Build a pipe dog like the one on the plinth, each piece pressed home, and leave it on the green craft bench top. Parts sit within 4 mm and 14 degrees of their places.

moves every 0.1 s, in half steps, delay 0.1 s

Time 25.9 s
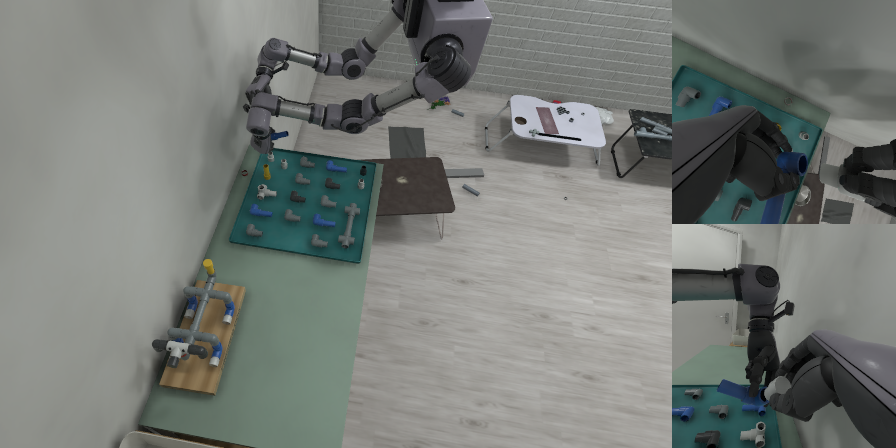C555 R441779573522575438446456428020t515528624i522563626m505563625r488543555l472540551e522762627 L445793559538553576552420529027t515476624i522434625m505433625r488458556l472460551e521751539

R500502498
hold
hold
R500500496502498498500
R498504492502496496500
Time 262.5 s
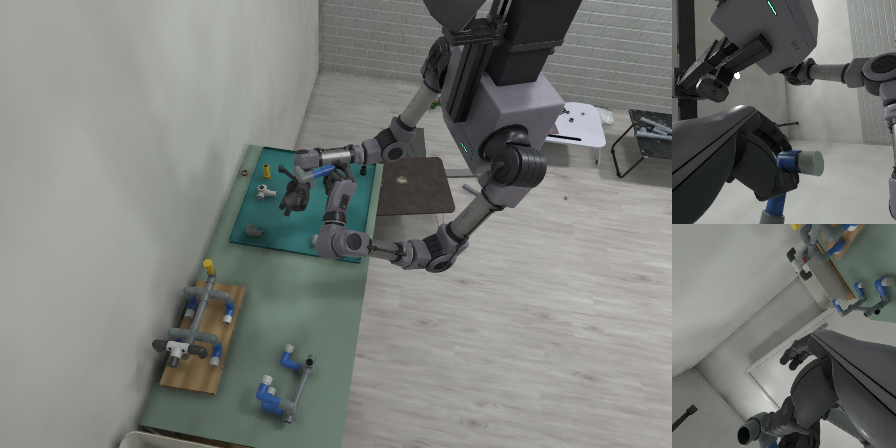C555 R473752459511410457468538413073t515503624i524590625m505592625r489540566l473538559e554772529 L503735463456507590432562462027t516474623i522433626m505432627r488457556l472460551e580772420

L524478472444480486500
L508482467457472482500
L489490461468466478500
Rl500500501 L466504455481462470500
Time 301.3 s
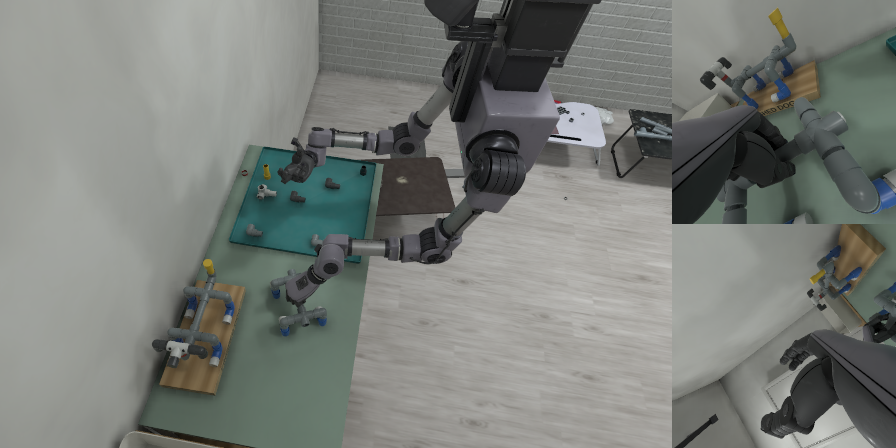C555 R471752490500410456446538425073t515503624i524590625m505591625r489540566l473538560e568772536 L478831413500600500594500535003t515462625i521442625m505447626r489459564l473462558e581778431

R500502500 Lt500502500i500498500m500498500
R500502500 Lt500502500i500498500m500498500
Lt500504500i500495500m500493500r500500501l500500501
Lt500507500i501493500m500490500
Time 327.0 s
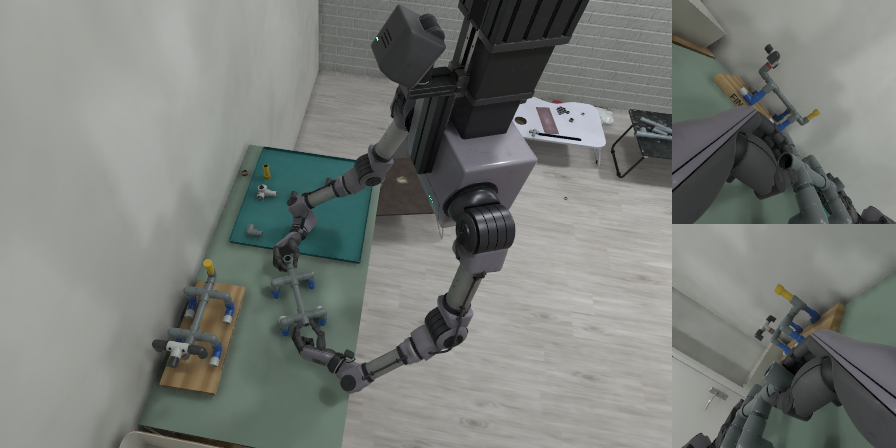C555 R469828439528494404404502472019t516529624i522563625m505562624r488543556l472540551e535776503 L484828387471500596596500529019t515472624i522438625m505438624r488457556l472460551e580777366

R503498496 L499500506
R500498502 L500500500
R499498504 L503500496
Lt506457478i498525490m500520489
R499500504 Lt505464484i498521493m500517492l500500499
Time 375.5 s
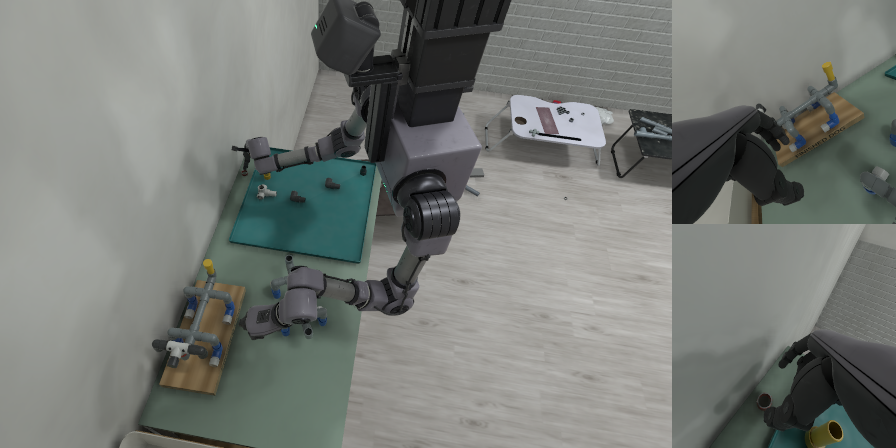C555 R417835564466594499499500600038t515510624i524583626m505543575r489540567l473537560e515774532 L458787369498600502599502490055t515489625i524419625m505418625r489460566l473462559e548779389

R502518500
hold
hold
R496506501t500501500i500499500
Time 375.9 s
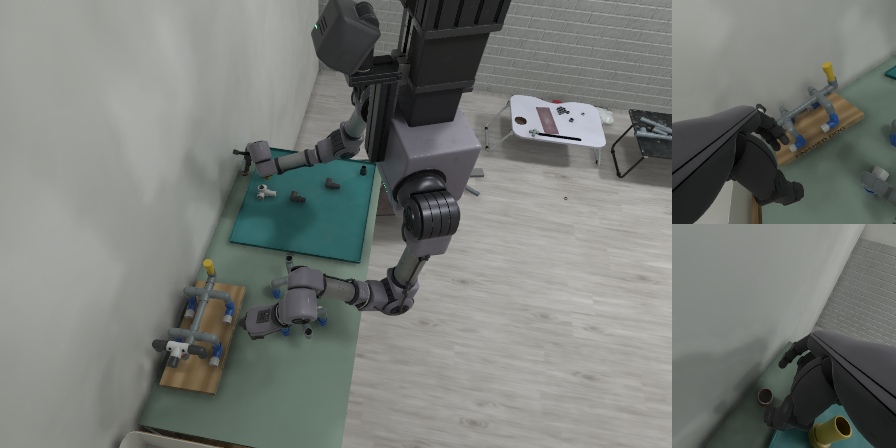C555 R418837564466594499499500600038t515510624i524583626m505543575r489540567l473537560e514774532 L458787369498600502599502490055t515489625i524419625m505418625r489460566l473462559e547779389

R490514500t500505500i500496500
R486526499502502500500
R486536501i500495500
R490542500t500503500i500495500
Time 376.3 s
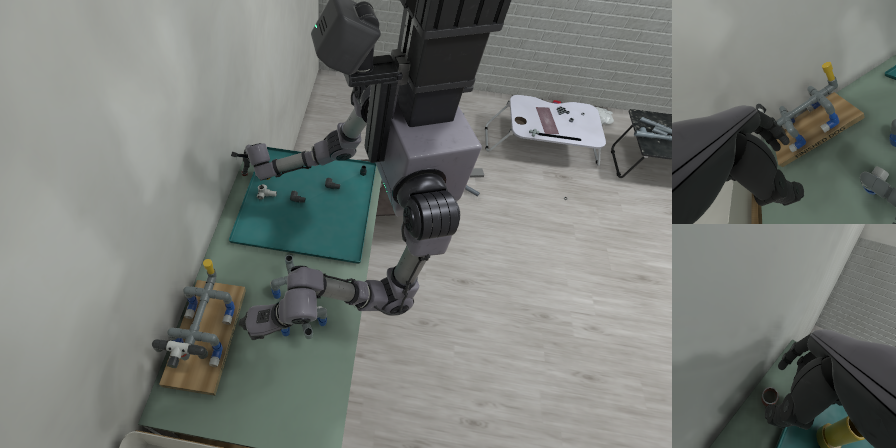C555 R416841564466594500500500600032t515514624i523580626m505543575r489540567l473537560e511774530 L458787369498600502599502490055t515489625i524419625m505418625r489460566l473462559e548779389

R494542501t500503500i499494500
R498534500t500503500i499494500
R500522498t500504500i499494500
R500510498t500504500i499493500
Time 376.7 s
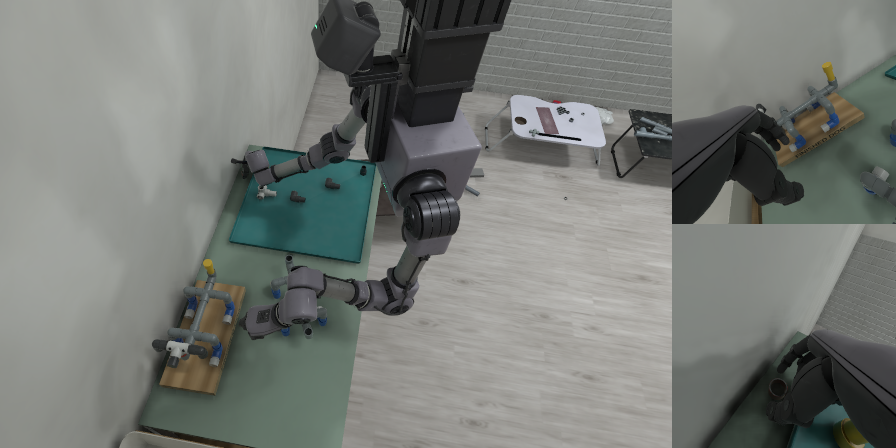C555 R414850564466594500500499600025t515518624i523572626m505543575r489540567l473537560e505774525 L458787369498600502599502490055t515489625i524419625m505418625r489460566l473462559e547779389

R500504500t500504500i499493500
R500504500500500498500t500504500i499493500
Rt500505500i499493500
Rt500506500i499493500
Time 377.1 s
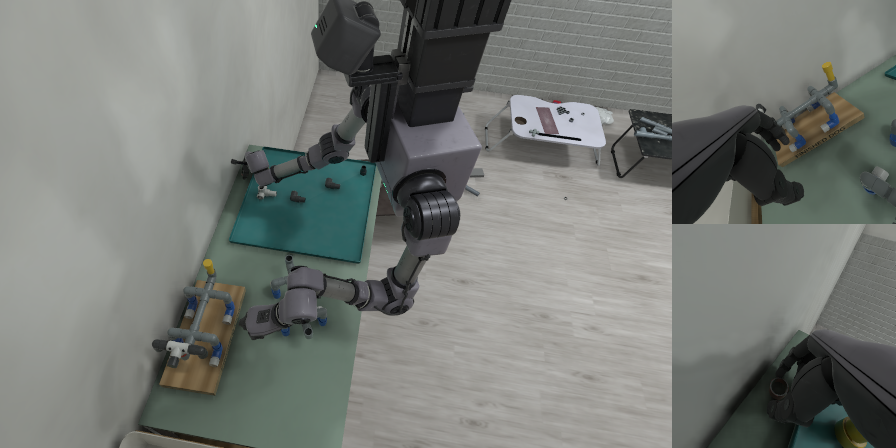C555 R414850564466594500500500600020t514519625i522564626m505543575r489540567l473537560e505773525 L458787369498600502599502490055t515489625i524419625m505418625r489460566l473462559e548779389

Ri499493500
Rt501507500i500493500
R504502503t501507499i500494499
R504498503i500494498m500500499r500500499l500500499
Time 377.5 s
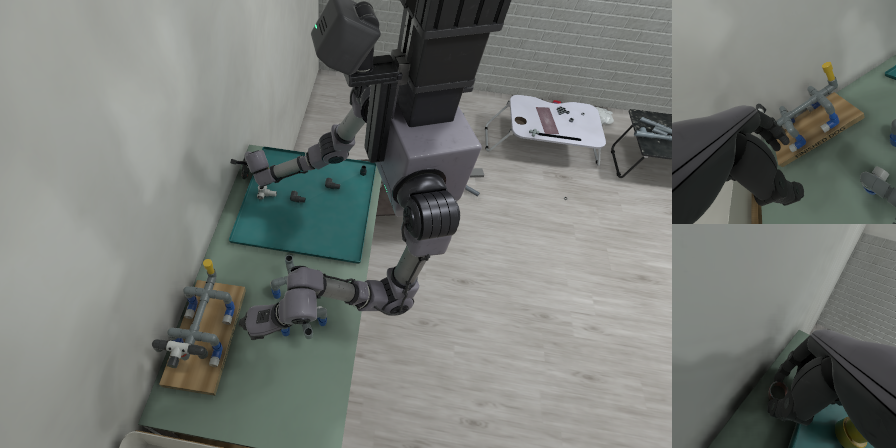C555 R414850563466594500500500600015t515521625i521558627m505543575r489540567l473537560e505773525 L458787369498600502599502490055t515489625i524419625m505418625r489460566l473462559e548779389

R502486502t500511498i499490496m500500497r500500497l500500498
R500464502t501513497i499486494l500500497
R498442500m500500497r500500497
R499432486498494500500t503515497i499486495m500500497r500500497l500500497
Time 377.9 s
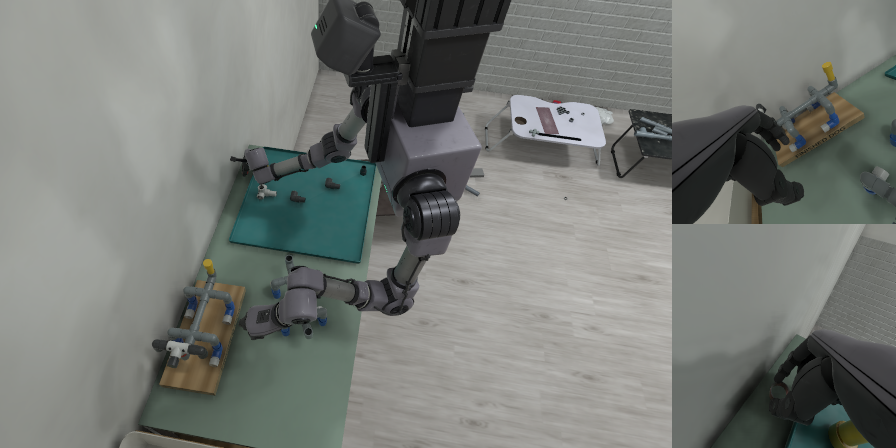C555 R414845564466594501500499600013t513522624i521556626m505544572r489540564l473537558e507774527 L458787369498600502599502490055t515489625i524419625m505418625r489460566l473462559e547780389

R501432464496484497500m500500497r500500497
R504442434493470493500m500500497r500500497l500500498
R505454407492460490500m500500497r500500497l500500498
R510464390491450492500
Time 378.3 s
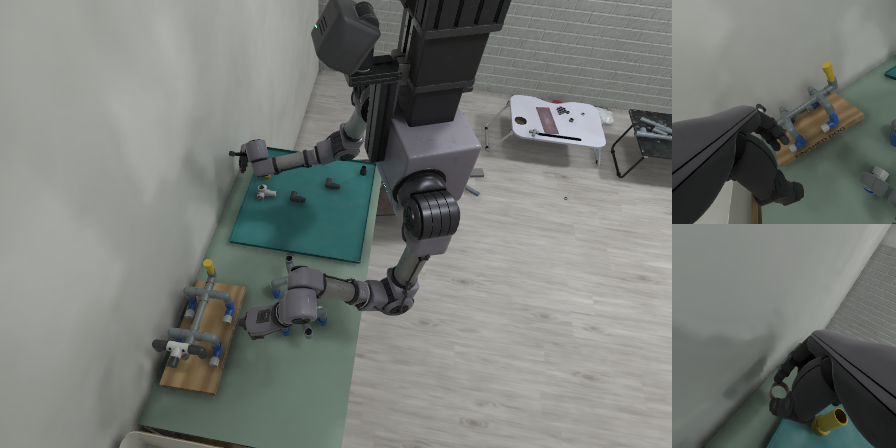C555 R415831553470595492484503599012t513523624i521557626m505544568r489540560l473537555e514775530 L458787369498600502599502490055t515489625i524419625m505418625r489460566l473462559e547779389

R514464379491442494500m500500497r500501497l500501498
R522458378492440497500
R526448381494438501500t504514497m500500497l500501498
R533438388497438504500m500501498r500501499
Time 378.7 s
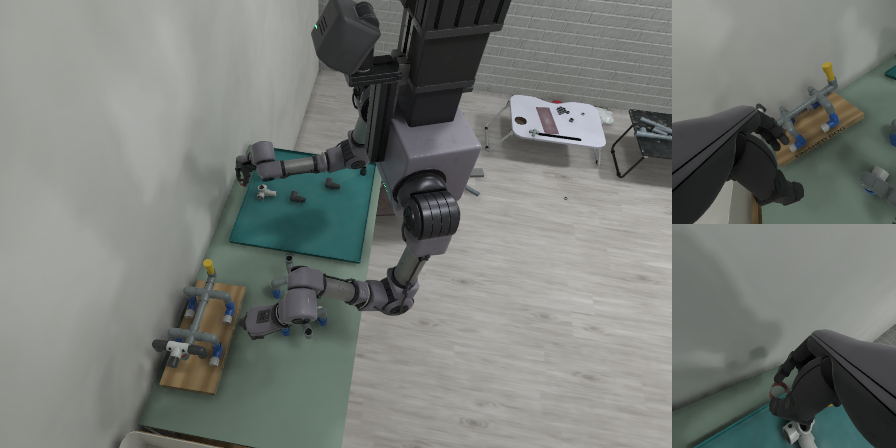C555 R419822527480595477446509584012t513523624i521557626m505544565r488541557l473538553e523778524 L458787369498600502599502490055t515489625i524419625m505418625r489460566l473462559e547779389

R537430397499438508500
R536430413500444510500m500501499r500501499l500501499
R533436433502454513500
R525450454502466511500
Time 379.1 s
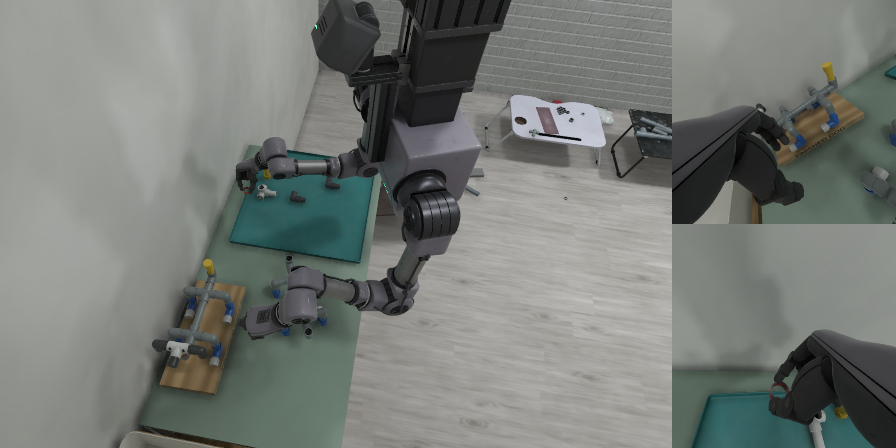C555 R427807507486594470416504554013t514523624i521557626m505545563r488542556l472539551e533780516 L458787369498600502599502490055t515489625i524419625m505418625r489460566l473462559e547779389

R517470473501480506500
R506484489499490504500
R501496496
hold
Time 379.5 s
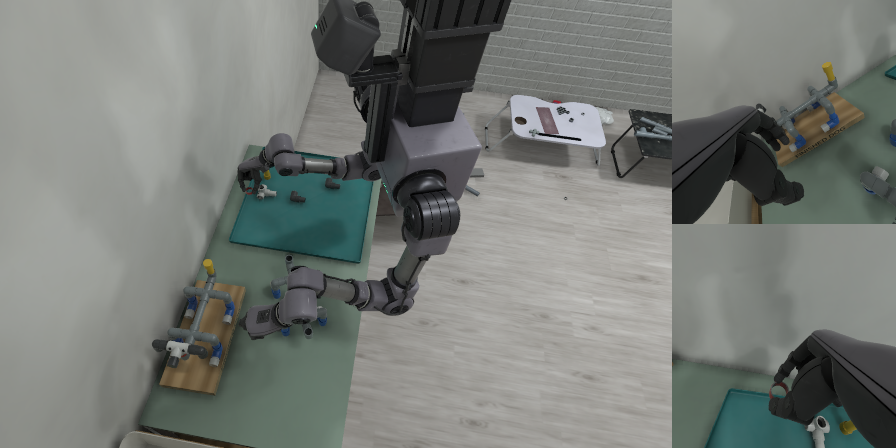C555 R430801501485594469409499542013t514523624i521557626m505545563r488542556l472539551e538780513 L458787369498600502599502490055t515489625i524419625m505418625r489460566l473462559e547779389

R500502500
hold
hold
hold
L500500498
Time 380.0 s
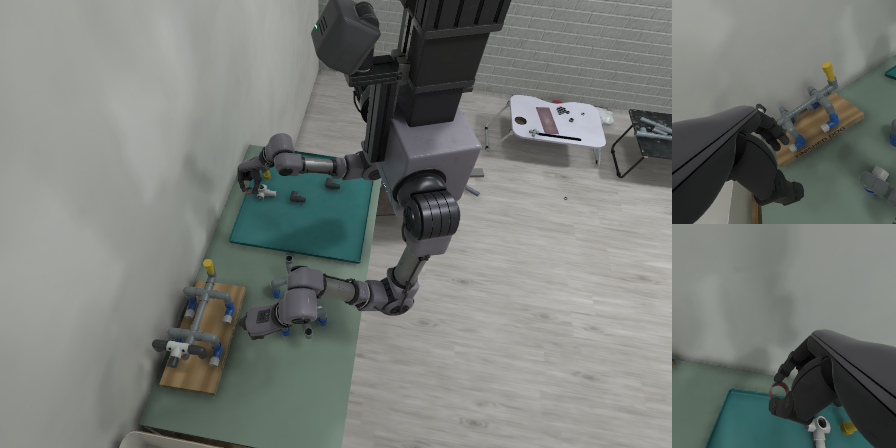C555 R430802501485594469409500542013t514523624i521557626m505545563r488542556l472539551e538780513 L458787369498600502599502490055t515489625i524419625m505418625r489460566l473462559e548779389

hold
hold
hold
B498503502
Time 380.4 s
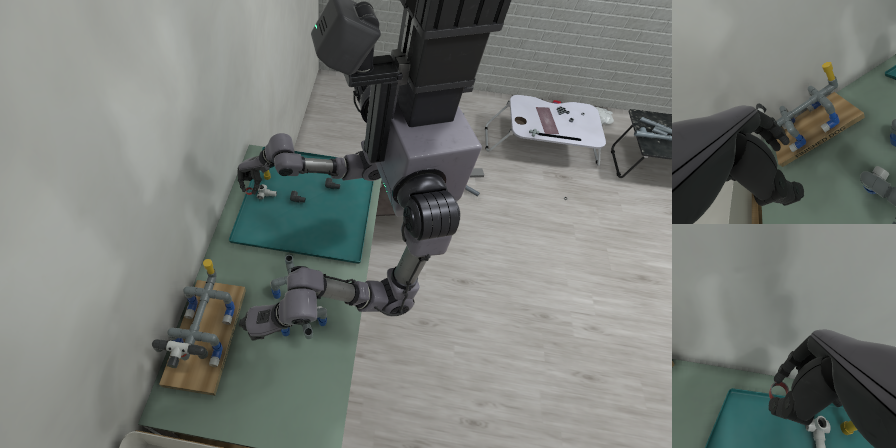C555 R430802501485594469409500542013t514523624i521557626m505545563r488542556l472539551e538780513 L458787369498600502599502490055t515489625i524419625m505418625r489460566l473462559e548779389

B491510509
B481520519
B471530529
B464537536
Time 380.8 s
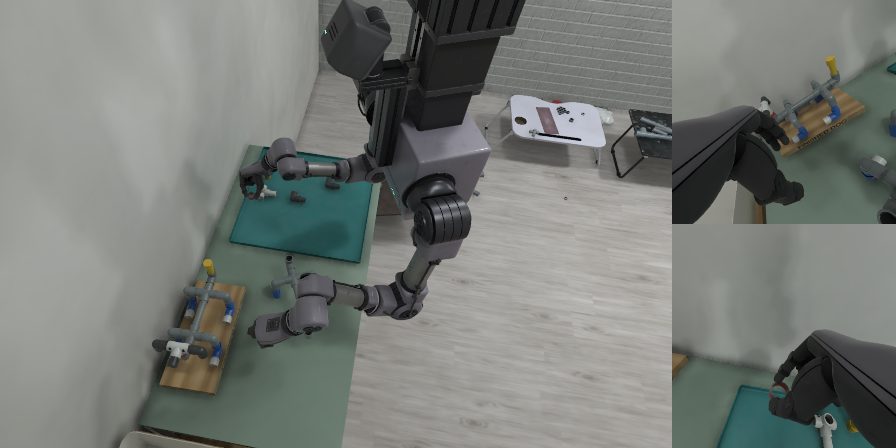C555 R434801493487594469408500539013t514523624i521557626m505545563r488542556l472539551e541780509 L468787361498600502600502494055t515489625i524419625m505418625r489460566l473462559e554779386

B459541541
B457543543
B458543542
L499500502 B461540540
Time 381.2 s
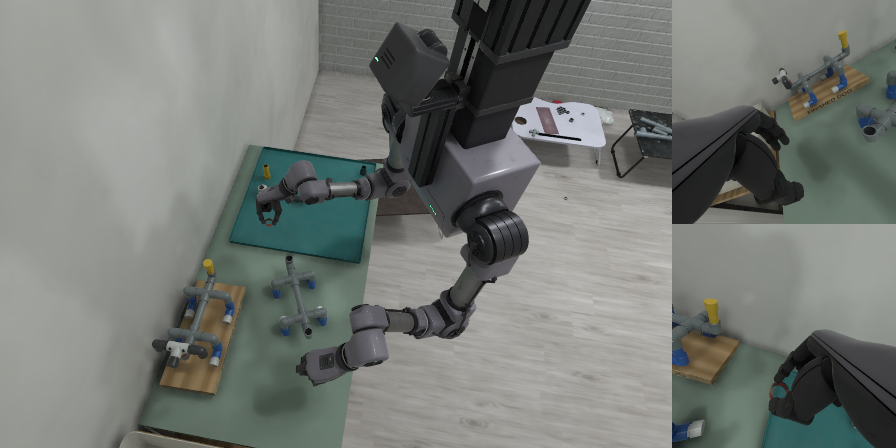C555 R455802461491594467403500525013t514523624i521557626m505545563r488542556l472539551e559780491 L506787335498600502600502508055t515489625i524419625m505418625r489460566l473462559e591779371

B467534534
B474527527
B483518517
B493507507
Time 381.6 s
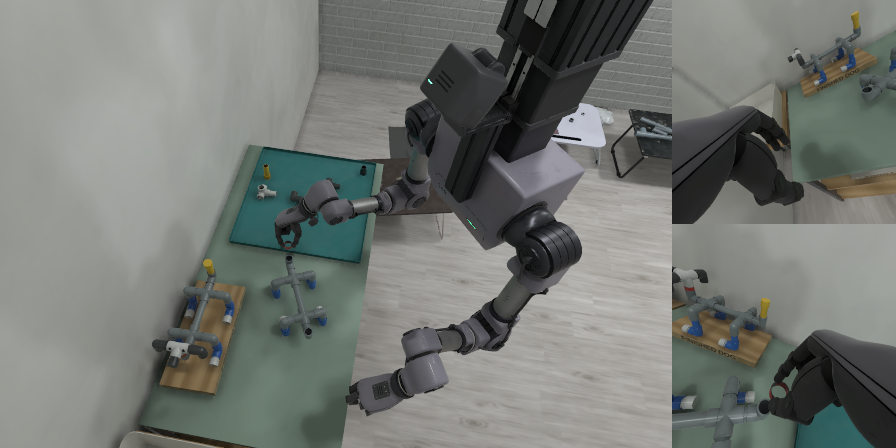C555 R469802444494594466402500518013t514523624i521557626m505545563r488542556l472539551e569780483 L530787323498600502599502515055t515489625i524419625m505418625r489460566l473462559e609779366

hold
hold
hold
hold
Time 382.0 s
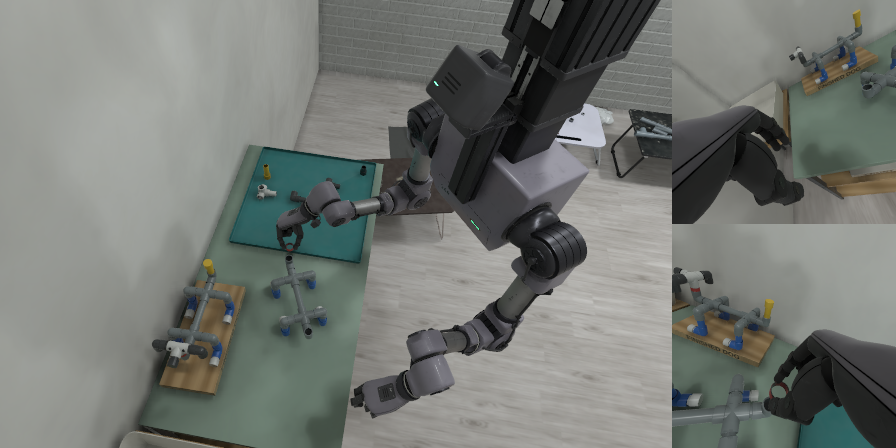C555 R469802444494594466401500517013t514523624i521557626m505545563r488542556l472539551e570780483 L531787323498600502599502516055t515489625i524419625m505418625r489460566l473462559e612779365

hold
hold
R500506500
R500512500
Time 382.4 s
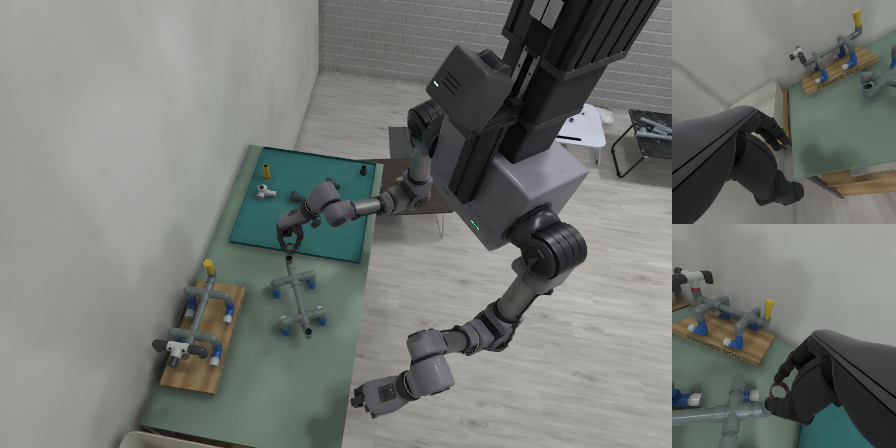C555 R469802443494594466401500517013t514523624i521557626m505545563r488542556l472539551e570780483 L531787323498600502599502516055t515489625i524419625m505418625r489460566l473462559e612779365

R500522500
R498532499
R498536499
R500534500
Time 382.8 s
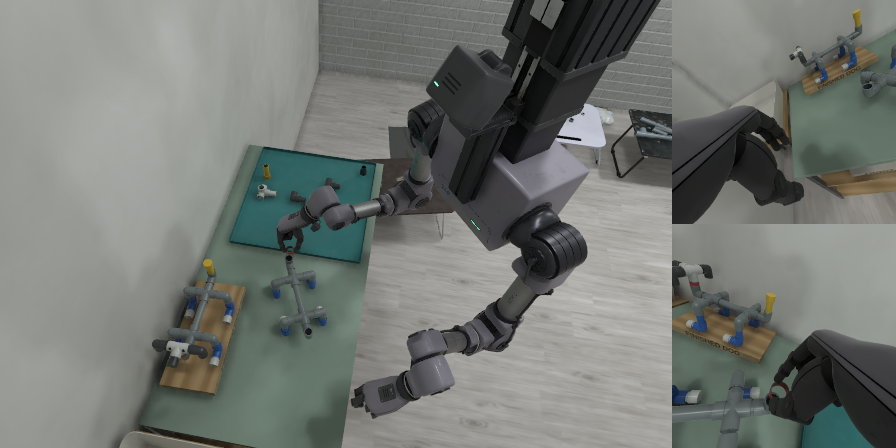C555 R469807443494594466401500517013t514523624i521557626m505545563r488542556l472539551e571780483 L531787323498600502599502516055t515489625i524419625m505418625r489460566l473462559e612779365

R500526500
R500516500
hold
hold
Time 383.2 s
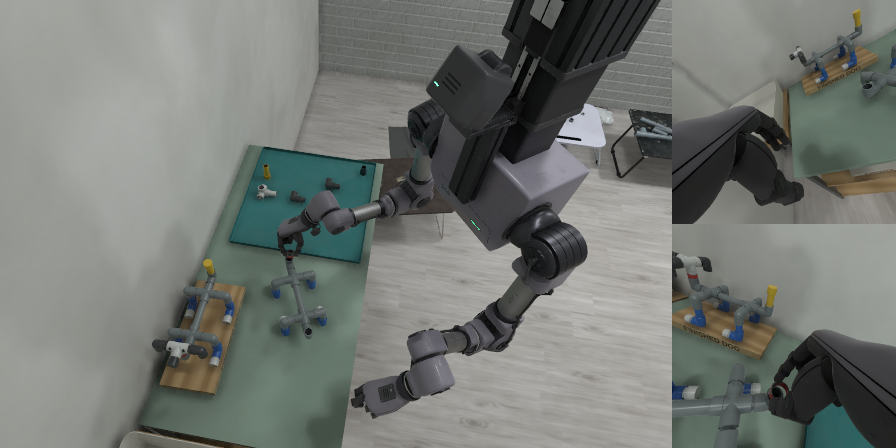C555 R469812443494594466401500517013t514523624i521557626m505545563r488542556l472539551e572780483 L531787323498600502599502516055t515489625i524419625m505418625r489460566l473462559e612779365

hold
R498504499
R496510498
R495514497499498502500
R495516497
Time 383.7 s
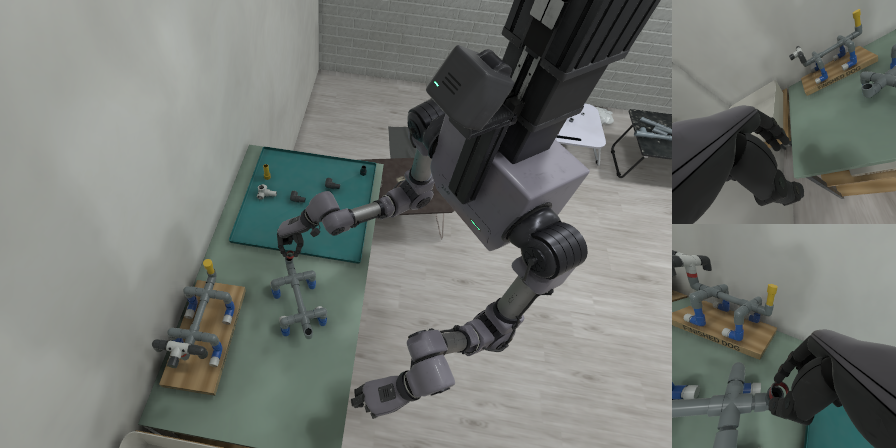C555 R468813443494594466401500517013t514523624i521557626m505545563r488542556l472539551e572780483 L531787323498600502599502516055t515489625i524419625m505418625r489460566l473462559e612779365

R498516499
R498510499
hold
hold
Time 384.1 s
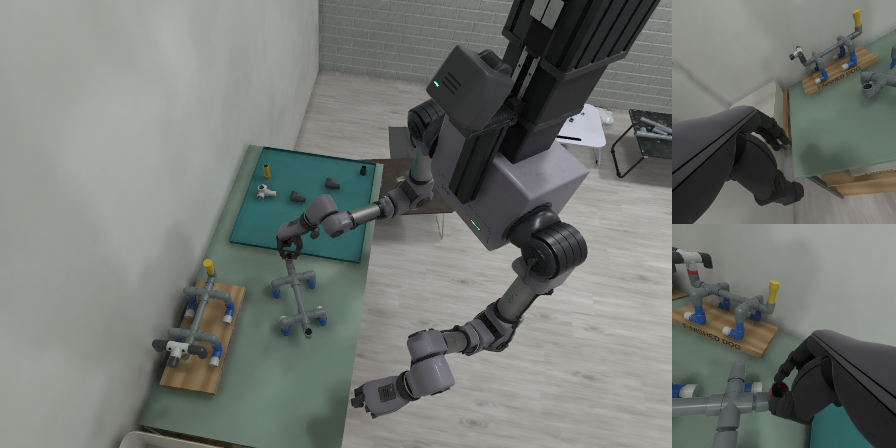C555 R468816443494594466401499516013t514523624i521557626m505545563r488542556l472539551e572780483 L531787323498600502599502516055t515489625i524419625m505418625r489460566l473462559e612779365

hold
Rt502507499i500492497
Rt501500500i500499500 L500502500
Rt500499500i500501500
L500500500
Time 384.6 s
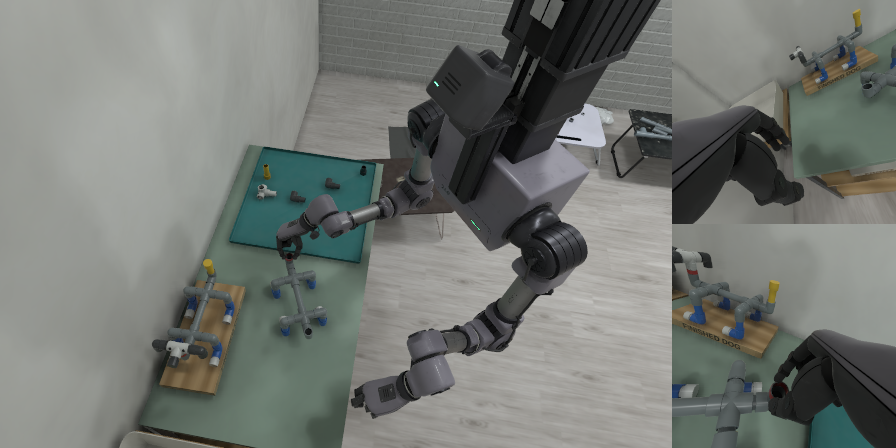C555 R468816443493594466401499516015t514521625i521558627m505545563r488542556l472539551e572780483 L531787323498600502599502516055t515489625i524419625m505418625r489460566l473462559e612779366

Rt500499500i500501500 L500498500
hold
Rt500495499i500505499m500500501
R500496500t500494500i501510499m500499505r500498505l500499504
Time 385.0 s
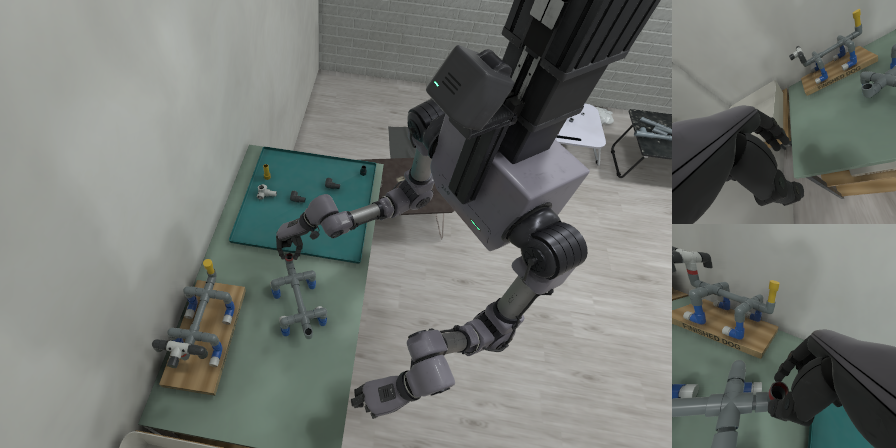C555 R468816443493594466401499516017t514520625i521559627m505545563r488542556l472539551e572780483 L531787323498600502599502516055t515489625i524419625m505418625r489460566l473462559e612779365

R500482500t501492500i502515499m500500506r500497506l501498505
R500468500t501492500i502515500m500500506r500498508l500498506
R500456500t501495500m500500506l500499505
R500452500t500498500i500504500m500499505r500501504
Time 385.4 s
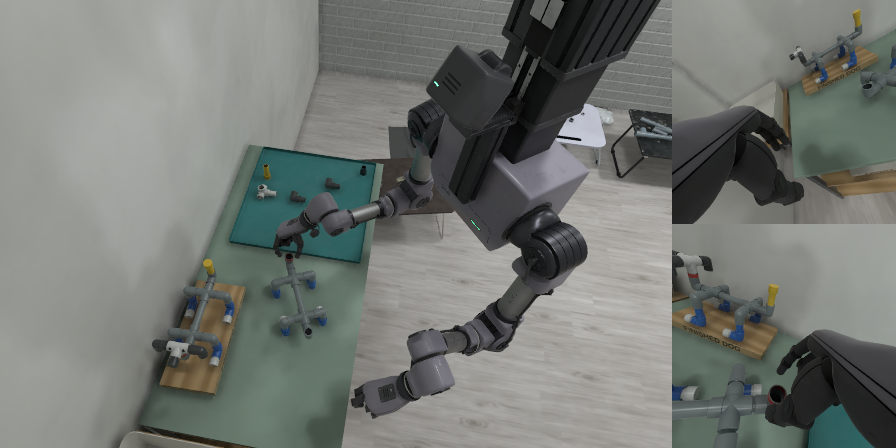C555 R468813443493594466401499516031t515512624i523573626m505544569r489540562l473538556e572780483 L531787323498600502599502516055t515489625i524419625m505418625r489460566l473462559e612779365

R500460500t500501500
R500472500t500503500
Rt500503500m500500501r500500501
R500496500t500503500
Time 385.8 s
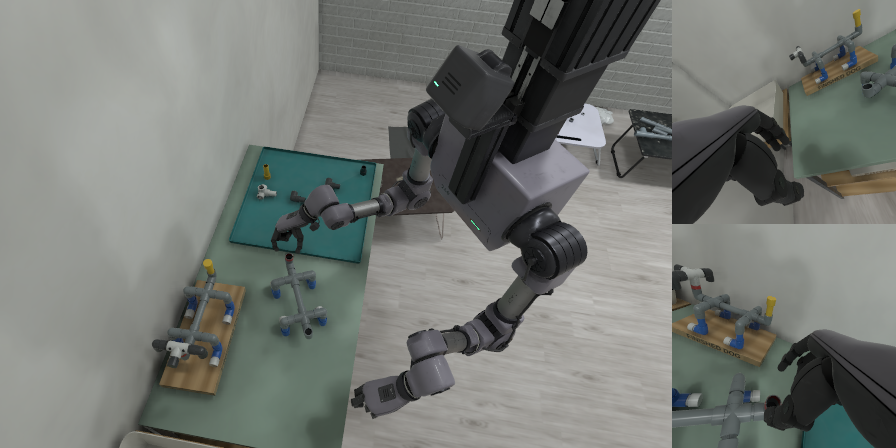C555 R468804443493594466401499516033t515512624i523577626m505543574r489541566l473537559e570780483 L531787323498600502599502516055t515489625i524419625m505418625r489460566l473462559e612779365

Rt500503500
Rt500503500
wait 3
L497500501
hold
